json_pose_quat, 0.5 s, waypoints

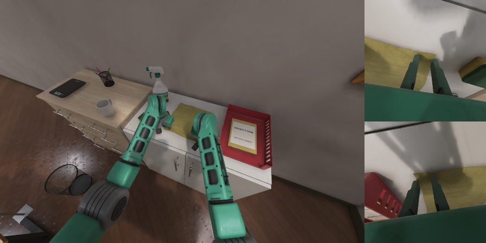R 631 63 144, 25 3 -97, -12 99 0, 28. L 637 282 143, 21 -1 -98, 4 100 0, 28. Base. Head 23 52. Camera 269 29 758, 57 24 -79, 38 -92 0
{"right": {"position": [0.631, 0.063, 0.144], "rotation": [0.129, -0.058, 0.990, 0.007], "gripper": 0.028}, "left": {"position": [0.637, 0.282, 0.143], "rotation": [0.106, 0.019, 0.994, -0.002], "gripper": 0.028}, "base": [0.000, 0.000, 0.000], "head": [0.393, 0.906]}

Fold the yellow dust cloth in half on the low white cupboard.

{"right": {"position": [0.631, 0.063, 0.134], "rotation": [0.128, -0.058, 0.990, 0.007]}, "left": {"position": [0.637, 0.282, 0.133], "rotation": [0.104, 0.014, 0.995, -0.003]}}
